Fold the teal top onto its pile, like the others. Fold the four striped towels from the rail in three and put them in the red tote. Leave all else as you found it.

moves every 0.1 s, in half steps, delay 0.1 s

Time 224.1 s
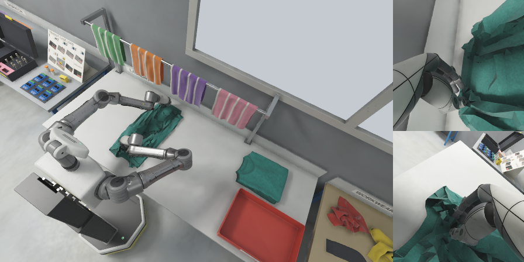C557 R414852430500600500415500553020t516532634i525569635m507569635r488569631e513785380 L475853536494590542401500486018t516466635i525433635m507432635r489432631e378776476

R509472495t500499500i500501500m500501500r500501500 L494468494497494495500t500501500i500499500m500499500r500498500
R510468494t499496500i500504500m500504500r500505500 L494462494497492495500t499504500i500495500m500496500r500495500
R512468493500500500500t500499500i500501500m500501500r500501500 L496460493495492496500t500501500i500499500m500499500r500499500
R515468493t499496500i500504500m500504500r500504500e512460488 L496462493495494496500t499504500i500496500m500496500r500496500
R516470492t500499500i500501500m500501500r500501500e514458484 L491466494494494494500t500501500i500499500m500499500r500499500
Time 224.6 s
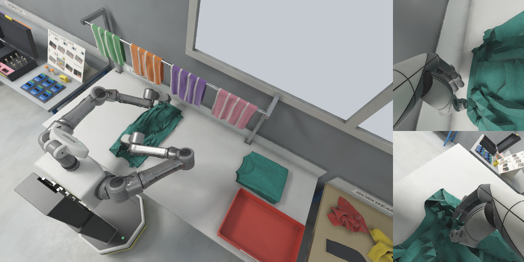C557 R417844428500600500415500553027t515529634i525572635m507572635r488573631e516778378 L474845535495592539402503480025t515470635i525429635m507429635r489428631e374771478

R520472490500502500500t499496500i500504500m500504500r500504500e514464480 L487468489494492494500t499504500i500496500m500496500r500496500
R526474489500506500500t500499500i500501500m500501500r500501500e517466473 L479470489495492496500t500501500i500499500m500499500r500499500
R535474488500508500500t499496500i500504500m500504500r500504500e522468463 L466470483495492496500t499504500i500496500m500496500r500496500
R541476487500510500500t500499500i500501500m500501500r500501500 L457472479492492495500t500501500i500499500m500499500r500499500
R541476487500512500500t499496500i500504500m500504500r500504500 L452474480492494495500t499504500i500496500m500496500r500496500
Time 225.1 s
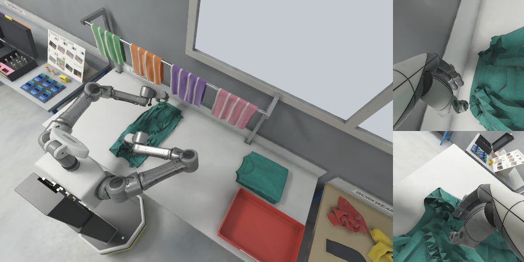C557 R425837426499600500418499557035t514525634i525577635m507577635r488577631e520769371 L469837532497594535404507473033t515474635i525425635m507425635r489424631e366766481

R538482489499514498500t499494500i500506500m500506500r500506500e513448464 L454482482493494497500t499506499i500494500m500494500r500494500e455480514
R539482490499514498500t500499500i500501500m500501500r501500500e493378485 L451482481492494498500t500501500i500499500m500499500r500499500
R551478488499518498500t500498500i500501500m500502500r500501500e480336482 L437478478491492496500t500502500i500499500m500498500r500499500
R564474482500524500500e479352461 L419476472489490497500t500502500i500499500m500499500r500499500
R572472479498528501500t499495500i500505500m500504500r500505500e483390445 L409474466488490496500t499506500i500494500m500494500r500495500
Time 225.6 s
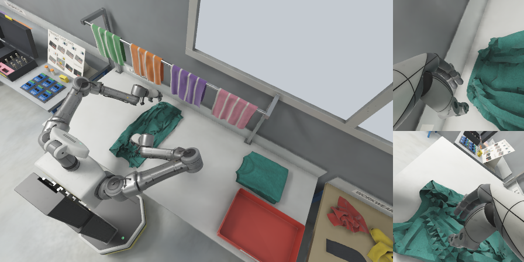C557 R438832423500600501427500568043t514522634i525580635m507581635r489580631e521747361 L455832527499596528406509466040t514477634i525421635m507421635r489420631e350760485

R576472479497528499500t500499500i500501500m499500500r500501500e488418439 L406472461488492496500t500501500i500499500m500499500r500499500
R577474481499530498500t500497500i500503500m500503500r500503500e491438435 L402474462486492497500t500503500i500498500m500498500r500497500
R578476483499530498500t500499500i500501500m500501500r500501500e493450434 L401474465486490497500t500501500r500499500
R578478482499530498500t500497500i500503500m500503500r500503500e493462434 L400478463487490498500t500503500i500497500m500497500r500497500
R576478482499530498500t500499500i500501500m500501500r500501500e494470436 L400478463487490498500t500501500i500499500m500499500r500499500
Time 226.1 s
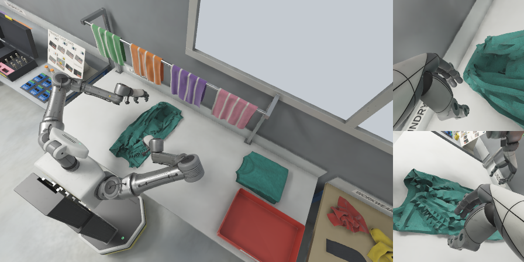C557 R458825418499600501448499585050t513518634i525584635m507584636r489584631e519727343 L430825517501598518410509457049t513482634i525417635m507417635r489416631e324754485

R573478481499530498500t500498500i500501500m500501500r500502500 L404478465487492498500t500502500i500498500m500498500r500498500
R572478484499528498500m500501500r500501500 L406480466487492498500
R566480485499528498500i500501500 L412482467489492497500i500498500
R562484486499526498500 L418484470489494497500t500501500m500499500r500499500
R555486487498522497500i500501500m500501500r500501500 L429486476490494499500t500501500
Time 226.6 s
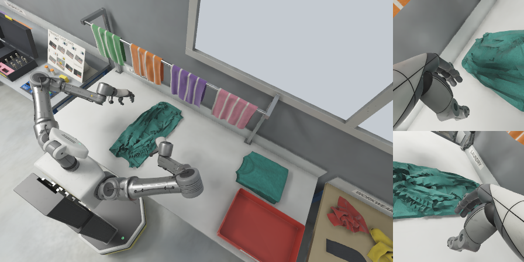C557 R477820413499600501472499596053t513516634i525585635m507586636r489586631e518722324 L406819508503600509414507450053t513484634i525414635m507415635r489414631e299749478

R549486489498518497500t500499500i500501500 L439486477492494498500t500501500i500499500m500499500r500499500
R540488492499514498500e503514467 L451488481493496500500
R530490491499512498500e505518474 L463490485495496499500
R517494494 L479494492
L492498495498500501500
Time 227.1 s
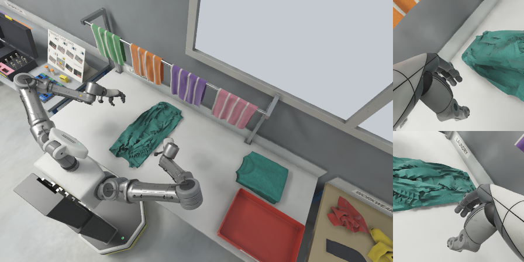C557 R488817411500600500486500599055t513515634i525586635m507586636r488587631e518724313 L392816503505600503416506445055t513485634i525413635m507414635r489413631e284746470

hold
hold
hold
L498498497
R499494498 L498494497
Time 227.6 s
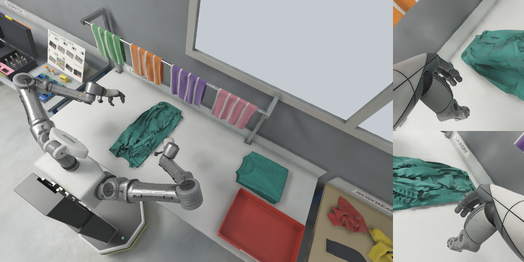C557 R488817411500600500486500599055t513515634i525586635m507586636r488587631e518724313 L392817503504600503416505446055t513485634i525413635m507414635r489413631e284745469

R499482498e501486502 L499482498e505480501
R499466498e501468502 L499466498e505464501
R498452497e498454501 L499452498e504456502
R498448497e497452502 L499448498e503458501
R499456498e499456503 L499454498e504460502
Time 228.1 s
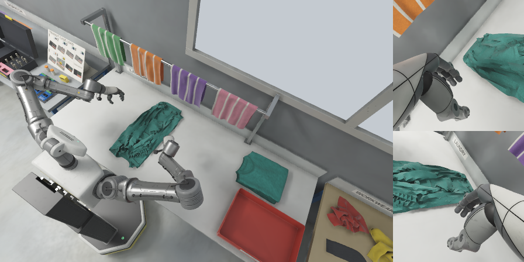C557 R488809411500600500486500599055t513515634i525586635m507586636r488587631e517719312 L392809503504600503416505446055t513485634i525413635m507414635r489413631e284739469

R499460498e501458506 L499460498e504462502
R499460498e501458506 L499460498e504460502
R499458498e500458504 L499458498e504460502
R501464497e501464506 L498466497e505466504
R501480497e505474509 L498480497e506476506
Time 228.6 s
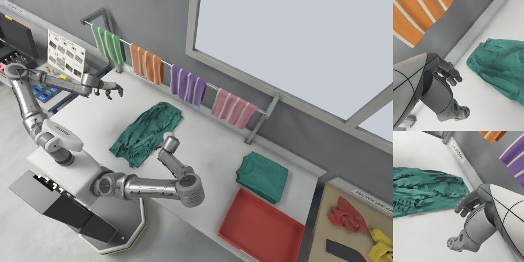C557 R488798411500600500486500599055t513515634i525586635m507586636r488587631e517708312 L392798503504600503416505446055t513485634i525413635m507414635r489413631e284728469

R499494498e505488509 L499494498
Re503498505
hold
hold
hold
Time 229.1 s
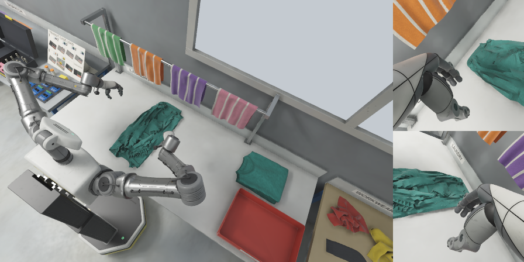C557 R488797411500600500486500599055t513515634i525586635m507586636r488587631e518705312 L392797503504600503416505446055t513485634i525413635m507414635r489413631e284725469

B494501500
B481503500
B465506500
B454507500
B449508499
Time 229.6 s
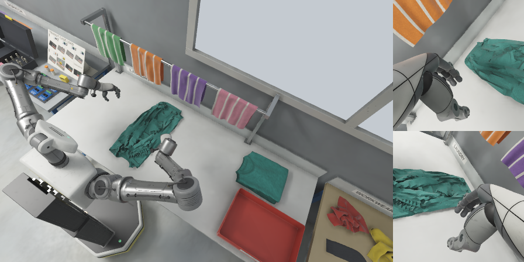C557 R482798404500600499486500599055t513515634i525586635m507586636r488587631e513705306 L386797496504600502416505446055t513485634i525413635m507414635r489413631e278725463

B453508499
B464506500
B480503500
hold
hold
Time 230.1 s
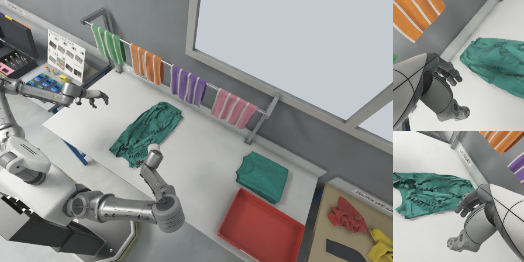C557 R468796389501600500486500599055t513515634i525586635m507586636r488587631e499705291 L372796481505600503416506446055t513485634i525413635m507414635r489413631e266725448

hold
hold
hold
hold
hold
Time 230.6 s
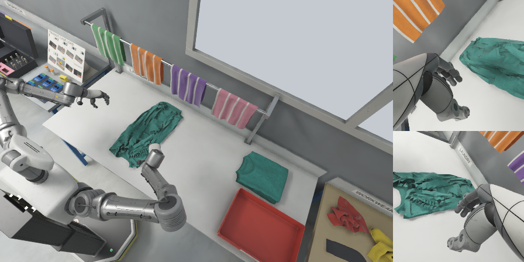C557 R469797389500600500486500599055t513515634i525586635m507586636r488587631e499705290 L373796481505600503416505446055t513485634i525413635m507414635r489413631e265725448

hold
hold
hold
R487510501500504500500 L503510482
R476526507500506500500 L508526467500498500500
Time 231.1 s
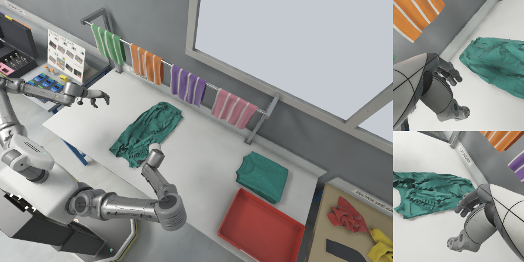C557 R469797390500600500487500599055t513515634i525586635m507586636r488587631e499705290 L374797481504600503416505446055t513485634i525413635m507414635r489413631e265725448

R473538514500508500500e517522551 L513538459499496503500
R470540516500508500500e517524555 L515540456
R466542516501510502500e518534557 L516542450498498501500
R463544516503510501500 L516546446498498501500
R461548517503510501500 L517548443497496502500
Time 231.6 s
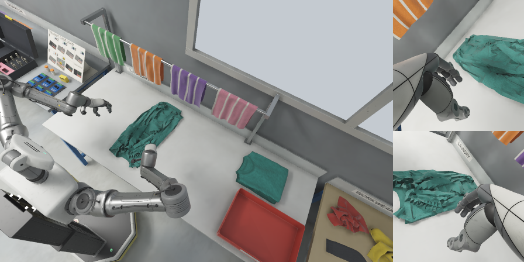C557 R461808394500600499495501600055t513515634i525586635m507586636r488587631e503711302 L377808470503600502417504444055t513485634i525413635m507414635r489413631e268731451

R461550517501510502500 L518548442
R461550517500512500500 L518550442499496503500
R461550517502512499500 L518552445499496503500
R461550517502512499500e500550577 L518552445498496501500
R463550516500512500500 L516550446498496501500e542548519
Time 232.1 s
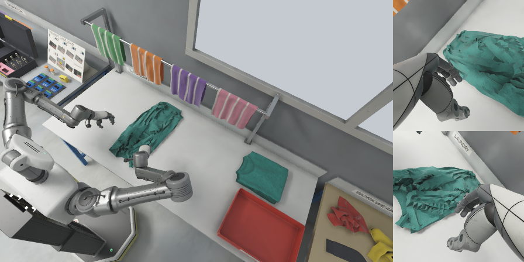C557 R451821399500600500505500600055t513515634i525586635m507586636r488587631e507724320 L382821455501600501420501441055t513485634i525413635m507414635r489413631e276743457

R464548515500512500500 L514548449
R467548511501512502500 L515548451500496500500
R468548508502512499500 L514548454500494500500
R469548507502512499500 L515548456500494500500
R467550504500512500500e485558552 L513550457500492500500
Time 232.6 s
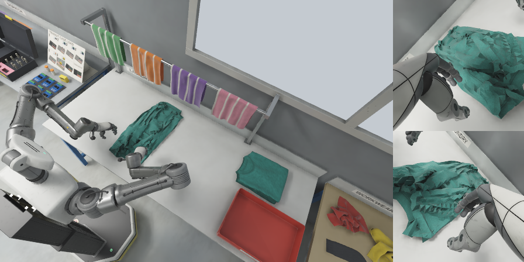C557 R442835403500600500517500599055t513515634i525586635m507586636r488587631e505739338 L386835443500600500422501437055t513485634i525413635m507414635r489413631e286758460

R465552500500514500500 L513550457500492500500
R467548499502514499500 L511548460500492500500e541556498
R468542498502512499500 L511544465500492500500
R476536499500510500500e482540532 L510536470500494500500
R482528497500506500500 L506528475500496500500
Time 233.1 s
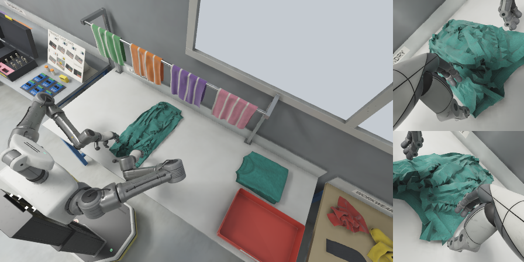C557 R434847404500600500528500596055t513515634i525586635m507586636r488587631e501755350 L389847433500600500427500431055t513485634i525413635m507414635r489413631e296774460

R489514497500504500500 L503514486
hold
hold
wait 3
L500498500
hold
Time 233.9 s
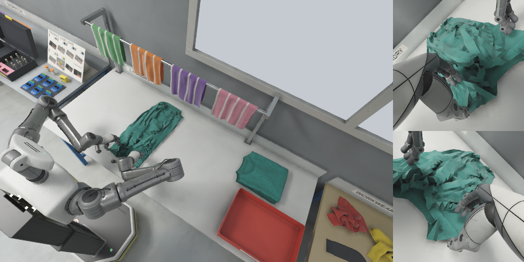C557 R432850404500600500531500595055t513515634i525586635m507586636r488587631e498759353 L390850431500600500428500431055t513485634i525413635m507414635r489413631e299779459

hold
L499500498
hold
R499502498 L499502498
R500512500 L499512498
R501524502 L500524500
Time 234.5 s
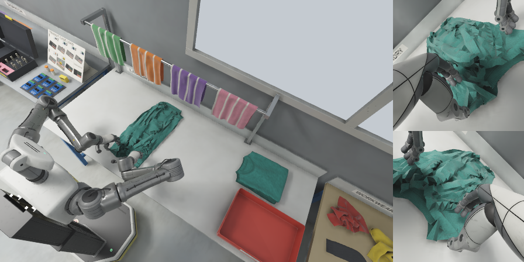C557 R432851404500600500531500595055t513515634i525586635m507586636r488587631e498759353 L390851431500600500428500431055t513485634i525413635m507414635r489413631e299779459

R501528502 L498528501
R501526502e497516502 L497526499
R500516500e494508506 L499516498
hold
hold
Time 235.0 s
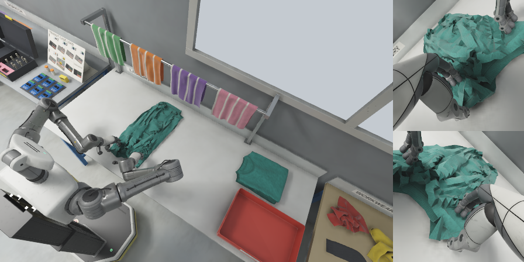C557 R433857405500600500531500595055t513515634i525586635m507586636r488587631e498764353 L390857431500600500428500431055t513485634i525413635m507414635r489413631e298783458

hold
hold
R500500500 L499502498
R500504500 L499504498
R499504498 L499506498
R498504497 L499506498
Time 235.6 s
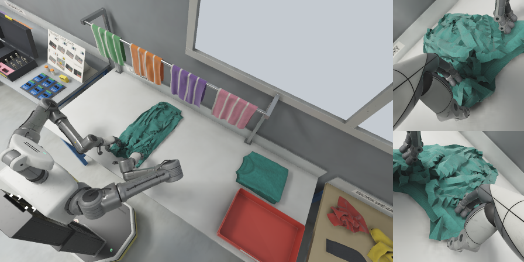C557 R433858405500600500531500595055t513515634i525586635m507586636r488587631e497764354 L390858431500600500428500431055t513485634i525413635m507414635r489413631e298783458

R499504498 L499506498
R499504498 L499504498
R499504498 L499504498
R499506498 L499506498
R501506497 L501506497
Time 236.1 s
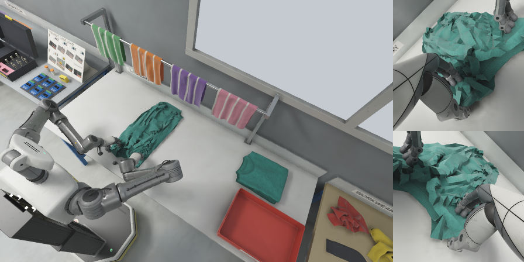C557 R433859405500600500531500595055t513515634i525586635m507586636r488587631e497765353 L390860431500600500428500431055t513485634i525413635m507413635r489413631e298785457

R501504497 L501506497
R499504498 L499506498
R499504498
R499504498
Rt500502500r500497500 Lt500499500r500503500
